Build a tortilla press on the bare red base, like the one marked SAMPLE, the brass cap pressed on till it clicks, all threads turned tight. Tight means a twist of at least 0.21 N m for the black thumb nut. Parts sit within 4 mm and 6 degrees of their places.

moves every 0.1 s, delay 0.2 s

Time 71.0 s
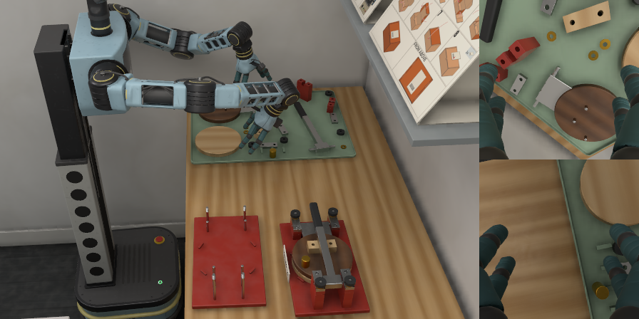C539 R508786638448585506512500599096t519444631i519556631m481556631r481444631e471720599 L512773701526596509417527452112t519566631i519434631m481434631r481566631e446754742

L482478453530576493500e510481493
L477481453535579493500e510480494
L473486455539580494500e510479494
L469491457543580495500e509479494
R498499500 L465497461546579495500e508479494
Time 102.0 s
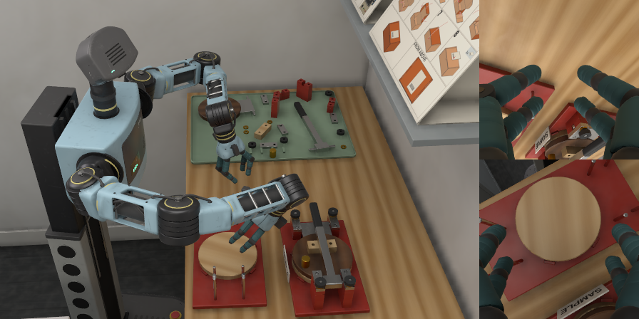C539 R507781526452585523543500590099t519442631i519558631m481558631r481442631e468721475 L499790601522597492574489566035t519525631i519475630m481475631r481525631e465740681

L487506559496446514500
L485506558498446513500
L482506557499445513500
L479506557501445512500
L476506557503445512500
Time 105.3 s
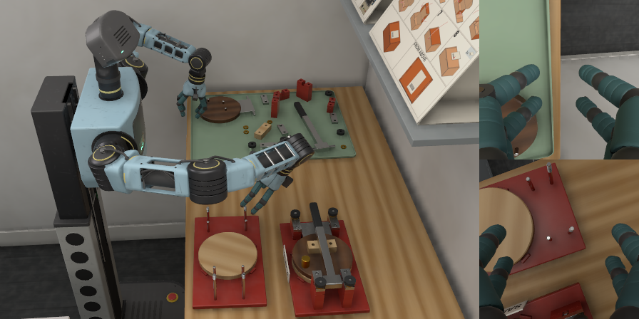C539 R512781565449585513526501596099t519442631i519558631m481558631r481442631e483721506 L452799699479598497402479493036t519526631i519474631m481474631r481526631e392724714

hold
hold
hold
hold
hold
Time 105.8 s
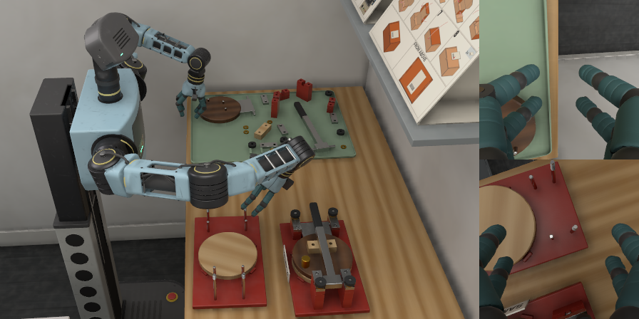C539 R512781562449585514527500596099t519442631i519558631m481558631r481442631e482721505 L453799697479598498402479493036t519526631i519474631m481474631r481526631e392724714

hold
hold
hold
hold
L497512499
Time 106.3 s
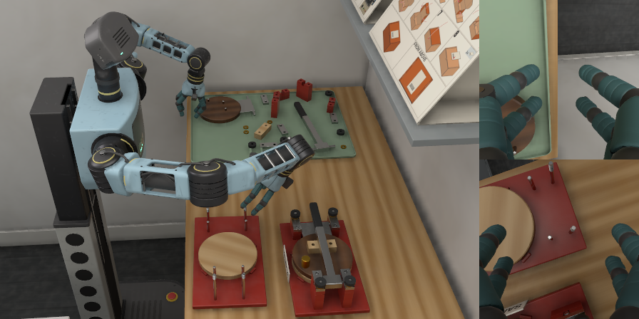C539 R512781562449585514527500596099t519442631i519558631m481558631r481442631e482721505 L453798697479598499402479493036t519526631i519474631m481474631r481526631e392724714

L496524499
L495531499
L496530499
L497526499
L497520499
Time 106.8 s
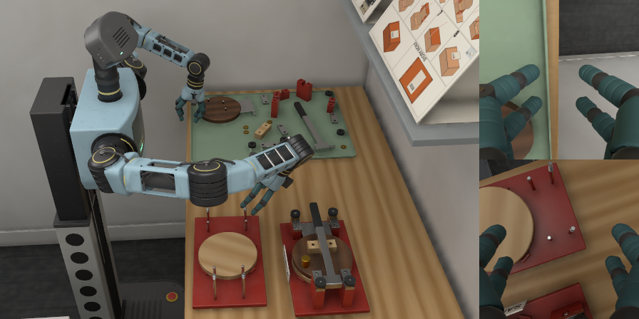C539 R512781562449585514527500596099t519442631i519558631m481558631r481442631e482721505 L452807697479598498402479493036t519526631i519474631m481474631r481526631e395724714

L493511498
L487504498
L483501498
L481500498
L479501498
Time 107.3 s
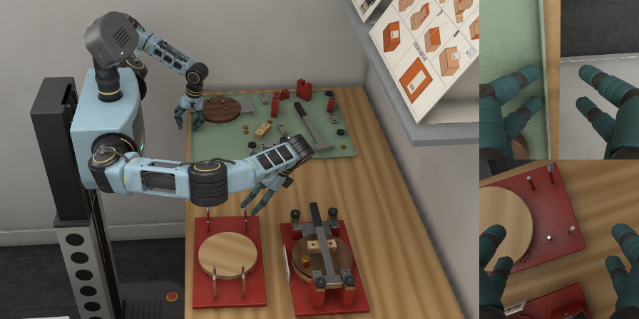C539 R512781562449585514527500596099t519442631i519558631m481558631r481442631e482721505 L450813697480598499402480493037t519526631i519473631m481473631r481526631e394724714

L477502498i500506500m500506500
L475502498i500511499m500511499
L475502498i500514499m500514499
L481502498i500516498m500515498e493500497
Li500516498m500516498e497501500
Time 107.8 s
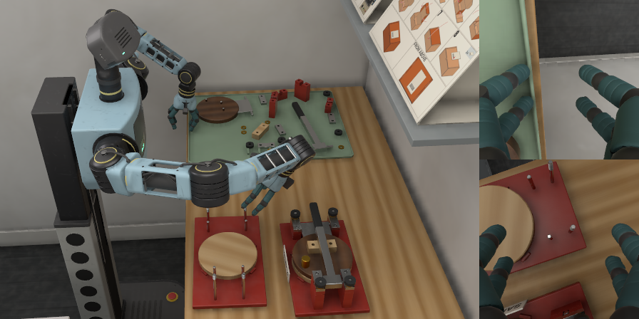C539 R512781562449585514527500596099t519442631i519558631m481558631r481442631e482721505 L443813696481598499402481493046t519526631i519465632m481465632r481526631e388719711

Li500515498m500515498
Li500514498m500514498
L495501499
L495500499i500513497m500513497
L499498499
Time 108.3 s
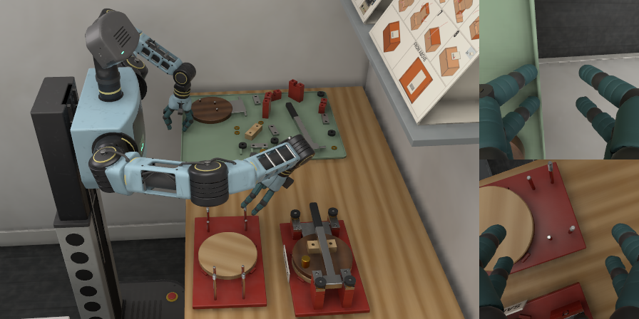C539 R512781562448585514527500596099t519442631i519558631m481558631r481442631e482721505 L441813696481598499402481493038t519526631i519473631m481473631r481526631e386720711

L503494500
L504486500
R498499501 L502478500
R497498510504499500500 L501474499i500497501m500497501
R496496522507497499500 L500474499i500492502m500492502
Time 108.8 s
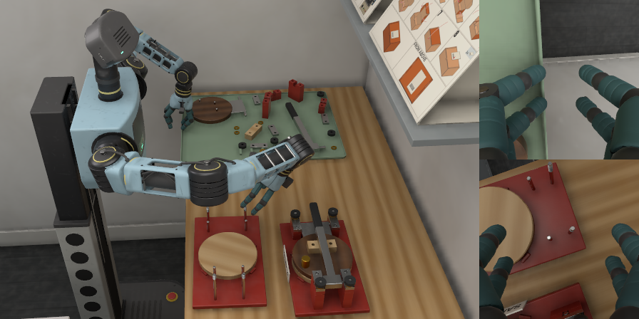C539 R512781562449585514527500596099t519442631i519558631m481558631r481442631e483721505 L441810696480598498402480493027t519526631i519483629m481483629r481526631e386720711

R493493533511496498500 L500481499i500491502m500491502
R490490541514496497500
R487486547517496497500
R485482550518495497500 Li500498500m500498500
R482477553520495498500
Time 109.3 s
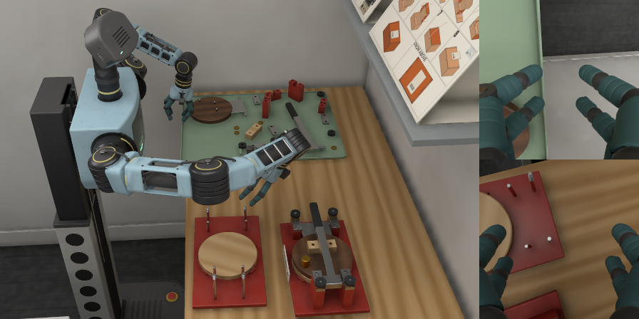C539 R509778575450583523522486597099t519442631i519558631m481558631r481442631e484721508 L442802696479598499402479493035t519526631i519476631m481476631r481526631e384718710

R480472555522496498500
R478465555525496498500
R476459554526497498500
R474452552528497499500
R473446549529497500500
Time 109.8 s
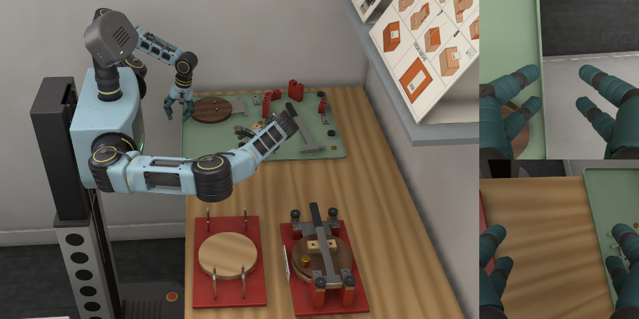C539 R501767600450574545514456589099t519442631i519558631m481558631r481442631e485723512 L442802696479598498402479493036t519526631i519474631m481474631r481526631e384718710

R473440544530498500500
R473434538531499501500
R474429530532500502500
R476424522533500503500
R479421513533501504500
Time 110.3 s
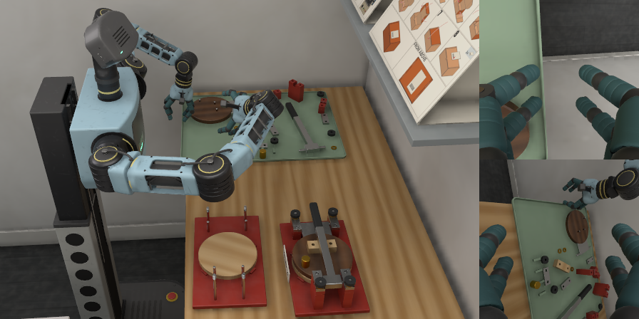C539 R490741621448549570511423563099t519442631i519558631m481558631r481442631e486724513 L442802696479598498402479493036t519526631i519474631m481474631r481526631e384718710

R481420504533501504500
R485420495532502505500
R488420486532503506500
R491422477532503506500
R494426470532504506500
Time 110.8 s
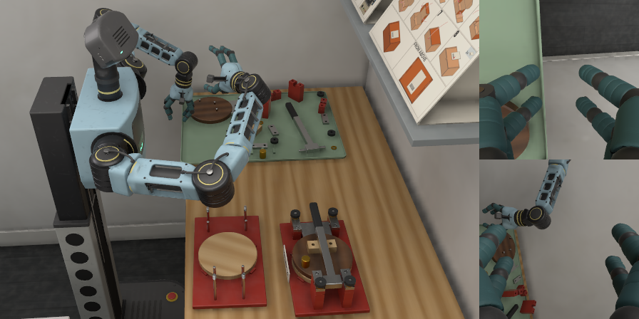C539 R481706625448509585517403520099t519442631i519558631m481558631r481442631e485729511 L442802696479598498402479493036t519526631i519474631m481474631r481526631e384718710

R498431463530504507500
R501436457529504507500
R503442453528504507500
R505448450527505507500
R506455449525505507500
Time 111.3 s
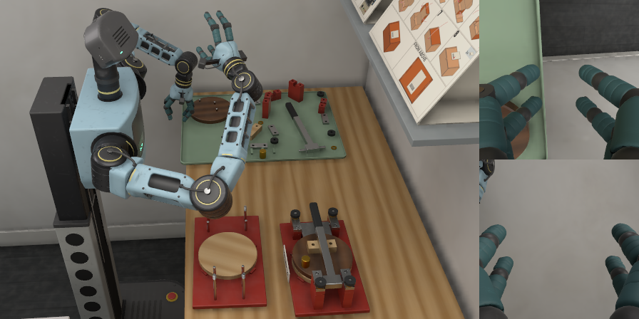C539 R481674611454466582526407476099t519442631i519558631m481558631r481442631e484737507 L442802696479598498402479493036t519526631i519474631m481474631r481526631e384718710

R507461448523504507500
R506468450521504506500
R507473452519504505500
R506479457517504505500
R505483462514503504500e497520505
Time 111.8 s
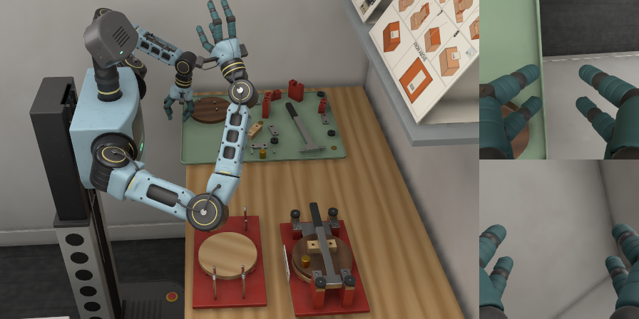C539 R484655590465436568532423444099t519442631i519558631m481558631r481442631e481747505 L442802696479598498402479493036t519526631i519474631m481474631r481526631e384718710

R503490475509502503500
R501495487
hold
hold
hold
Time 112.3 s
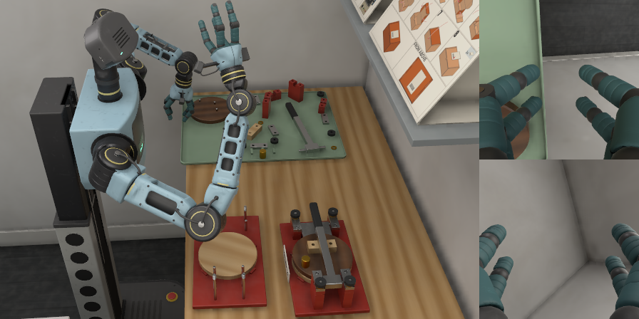C539 R487649578471425559533434432099t519442631i519558631m481558631r481442631e480752505 L442802696479598498402479493036t519526631i519474631m481474631r481526631e384719710

hold
hold
R498500497
R498500496
hold
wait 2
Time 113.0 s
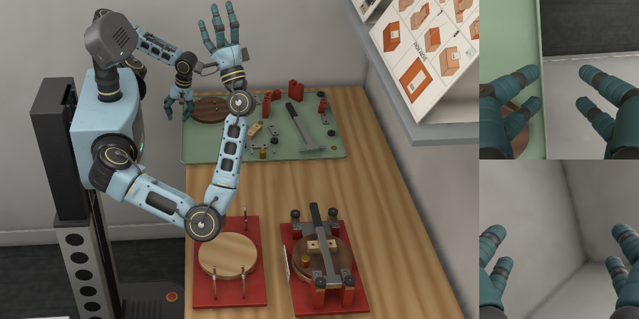C539 R486649577471425559533434432099t519442631i519558631m481558631r481442631e480752505 L442802696479598498402479493036t519526631i519474631m481474631r481526631e384719710

hold
B499502496
B497506487
B495511475
B494517464
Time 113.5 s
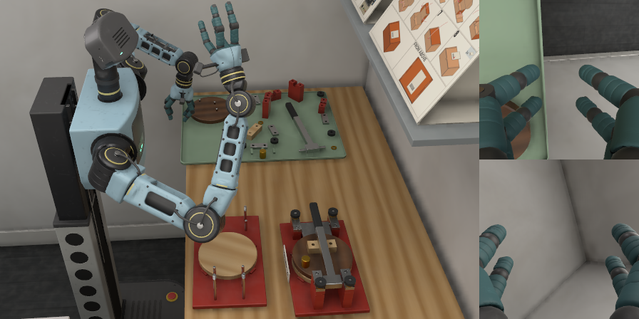C539 R486649576472424559532434432099t519442631i519558631m481558631r481442631e478752505 L443802696479598499402479495036t519526631i519474631m481474631r481526631e385719711

B492522454
B490526444
B489529436
B488532431
B488534427
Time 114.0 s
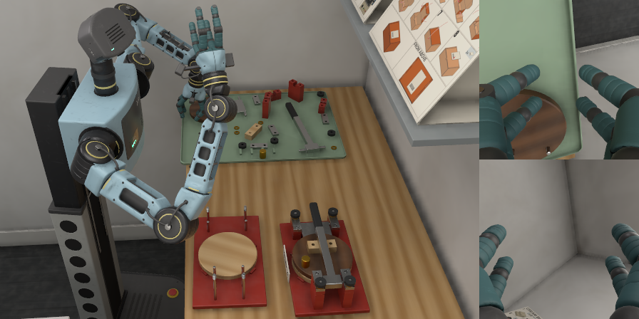C539 R477649573483425564518434427099t519442631i519558631m481558631r481442631e456752504 L458802698479598503403479513036t519526631i519474631m481474631r481526631e403719723

B488536424
B487536424
B487535425
B488533428
B489531433
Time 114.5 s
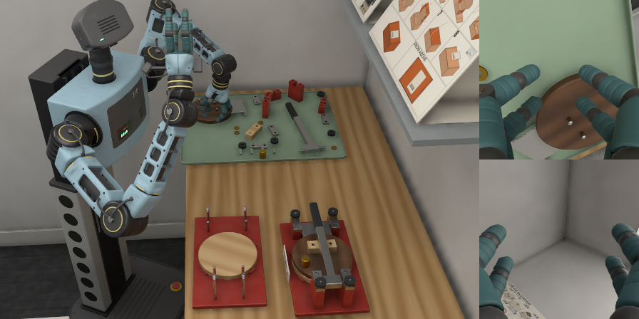C539 R463649571502425566497434425099t519442631i519558631m481558631r481442631e423752510 L480802696481598508411479540036t519526631i519474631m481474631r481526631e435719736

R499500498 B490528440
B491524449
B492519458
B494514468
B496509480
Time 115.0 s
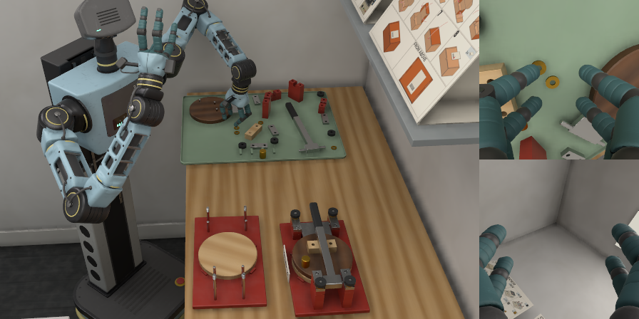C539 R452649572517425564481434427099t519442631i519558631m481558631r481442631e400752521 L496802691483598512422479559036t519526631i519474631m481474631r481526631e461719739

B499504492
hold
hold
hold
hold
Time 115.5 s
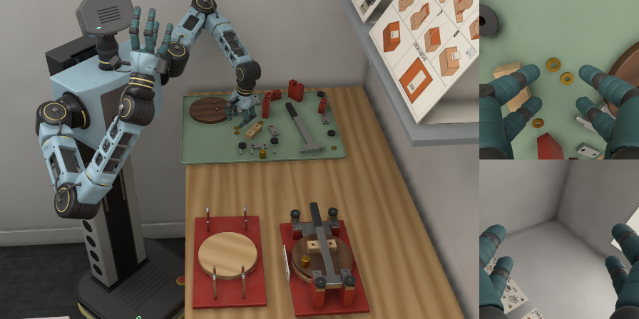C539 R450649571519425563478434428099t519442631i519558631m481558631r481442631e396752523 L499802689484598513424479561036t519526631i519474631m481474631r481526631e465719739

L512495508499498498500
L528489514499496496500
L545484522498494494500
L554480526498493493500
L560478530497492492500
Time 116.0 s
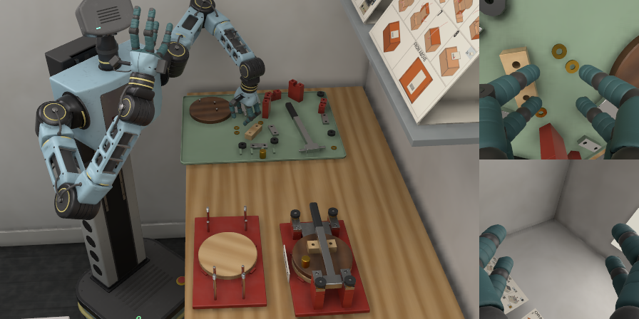C539 R450649572519425563478434428099t519442631i519558631m481558631r481442631e396752523 L507799693487598511421483559036t519526631i519474631m481474631r481526631e464719739

L562478531497491492500e510508498
L564483532497491491500e514511497
L565489532497491491500
L565495532497491491500
L566499532496491491500
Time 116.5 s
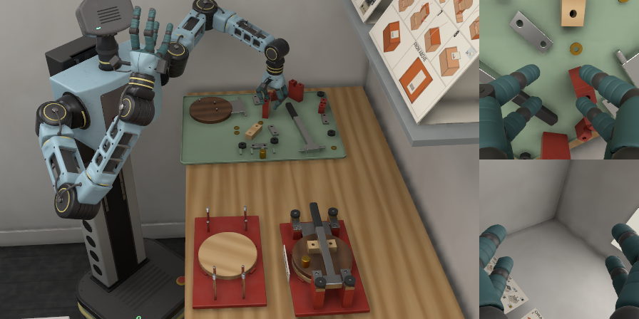C539 R450649572519425563478434428099t519442631i519558631m481558631r481442631e396752523 L535792707497600505412495548036t519526631i519474631m481474631r481526631e469722738

L566503532496491491500
L566505532496491491500
L565506532496491491500
L563507531497491491500
L551510525497493492500
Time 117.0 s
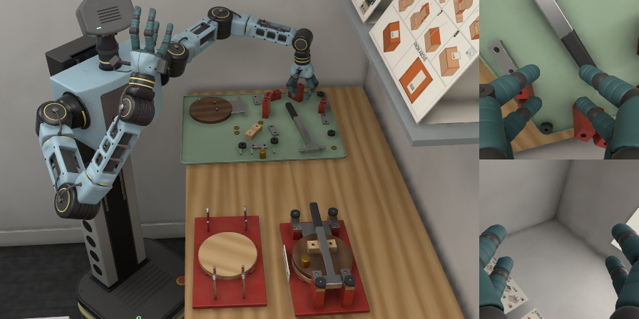C539 R450649572519425563478434428099t519442631i519558631m481558631r481442631e396752523 L565793721507600498407508535036t519526631i519474631m481474631r481526631e485729730

L537513518498495494500
L520510510500497496500
hold
hold
hold
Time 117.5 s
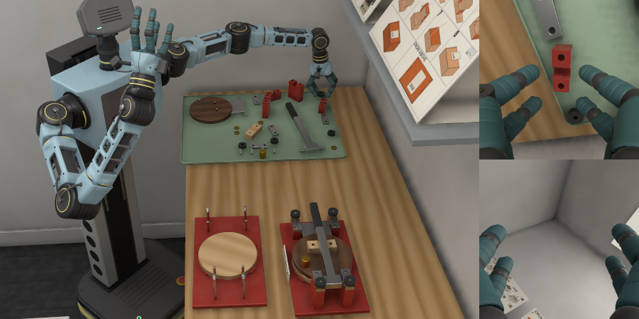C539 R450649572519425563478434428099t519442631i519558631m481558631r481442631e396752523 L581797729515599495405515528036t519526631i519474631m481474631r481526631e497735718

hold
L500512499
L501524499
L500530500
L500528500
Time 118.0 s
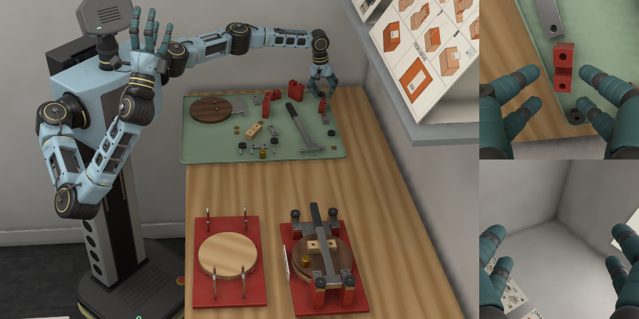C539 R450649572519425563478434428099t519442631i519558631m481558631r481442631e396752523 L581801729515599496405516528036t519526631i519474631m481474631r481526631e498736717

L499522500
L498516500t500494500i500505500m500505500r500496500
L498508500
Lt500494500r500496500
Lt500494499i500504500m500504500r500496500
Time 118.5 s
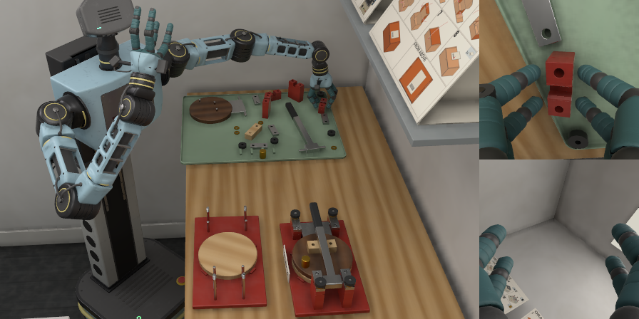C539 R450649572519425563478434428099t519442631i519558631m481558631r481442631e396752523 L581811729515599496405516528029t519522631i519477631m481477631r481524631e500740714

Lt500494499i500504500m500504500r500496500
Lt500495500i500504500m500504500r500496500
Lt500501500i500499500m500504500r500496500
Lt500497499i500506499m500505499r500495499
Lt500487494i500520492m500518492r500483493
Lt500479491i500532485m500530485r500471486
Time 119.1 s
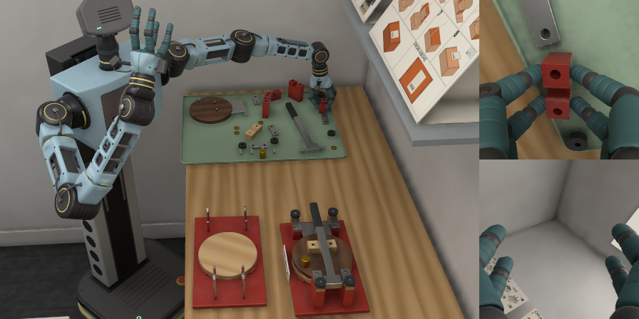C539 R450649572519425563478434428099t519442631i519558631m481558631r481442631e396752523 L581811729515599496405516528023t519518631i519479631m481481631r481519631e500740714

L498498500t500477489i500534482m500533482r500468483
L498492500i500533482m500531483
L498483499r500469483
L498467499
L497452498
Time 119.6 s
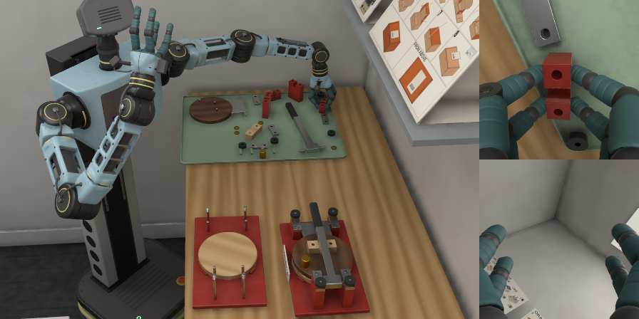C539 R450649572519425563478434428099t519442631i519558631m481558631r481442631e396752523 L582810729515599496405516528018t519516630i519482631m481483630r481517630e499739715

L495439494500502500500
L491435486501507500500
L483446468502515501500
L475463451504524501500
L469481438504530502500
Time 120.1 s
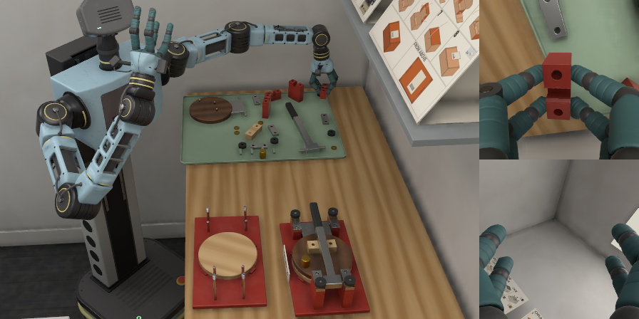C539 R450649572519425563478434428099t519442631i519558631m481558631r481442631e396752523 L580788726515599496407515533018t519516630i519482631m481483630r481517630e494732721

L466492432504533503500
L465498430503534503500
L465500429503534504500
L465500429502534504500
L465500429502534504500
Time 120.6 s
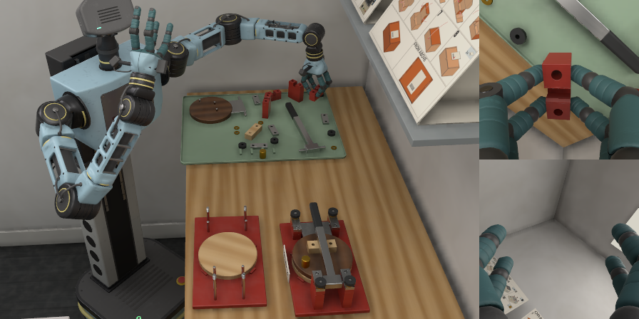C539 R450649572519425563478434428099t519442631i519558631m481558631r481442631e396752523 L568781699511599497430510571018t519516630i519482631m481483630r481517630e489730726

L466500429502535503500
L465500430502535503500
L465500429501535503500
Re500501500 L465500429500535504500e523506471
L465500429500534504500
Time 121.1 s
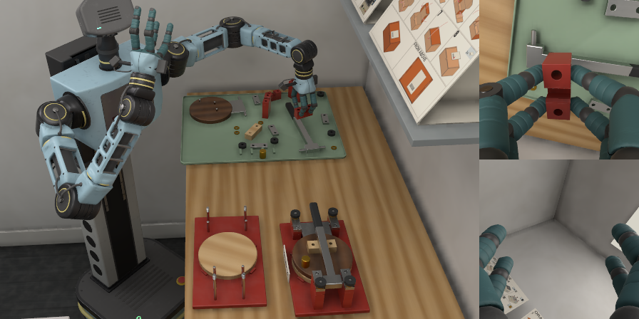C539 R450649572519425563478434428099t519442631i519558631m481558631r481442631e396752523 L553781668505600498475504597018t519516630i519482631m481483630r481517630e495732720

L466498430500534504500
L466499430500534503500
L466499430499534503500
L466499430499534503500
L465499431498534503500
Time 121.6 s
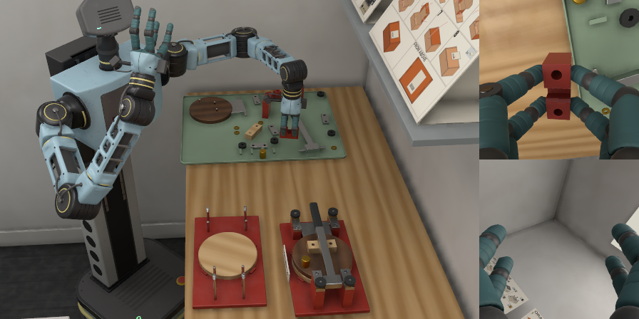C539 R450649572519425563478434428099t519442631i519558631m481558631r481442631e396752523 L539781637498600498526503596018t519516630i519482631m481483630r481517630e506735703

L465499431498534503500e514504442
L466499431498534503500e510502438
L466499431497534503500e505502437
L466499431497533503500e500500434
L466499431496533504500
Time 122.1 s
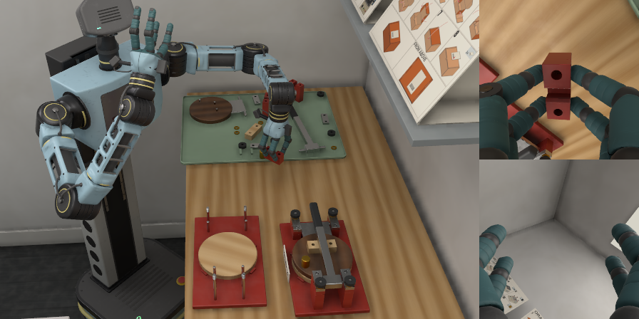C539 R450649572519425563478434428099t519442631i519558631m481558631r481442631e396752523 L525781606492600499571506570018t519516630i519482631m481483630r481517630e513737678

L467499431496533503500
L467499432495533503500
L467501435495532503500
L474507448496526502500
L482513464497518501500
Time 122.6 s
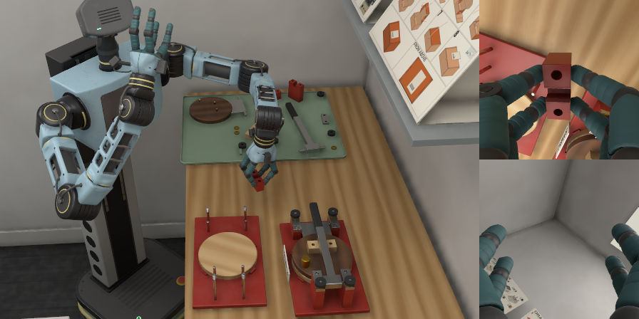C539 R450649571519424563478434428099t519442631i519558631m481558631r481442631e396752523 L511781575486599500596514526018t519516630i519482631m481483630r481517630e507737648

L491512482497509501500
hold
hold
hold
hold
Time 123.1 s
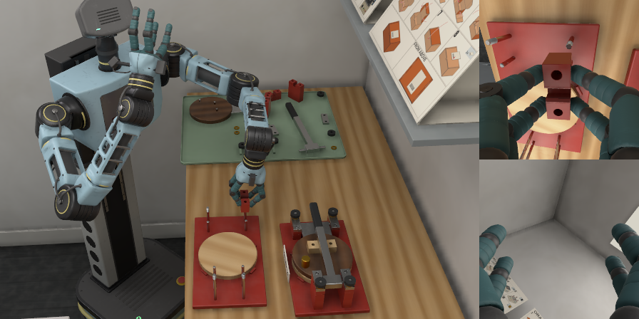C539 R450649571519424563478434428099t519442631i519558631m481558631r481442631e396752523 L505785562484599499599516505018t519516630i519482631m481483630r481517630e502738638

hold
hold
L500499502
hold
hold
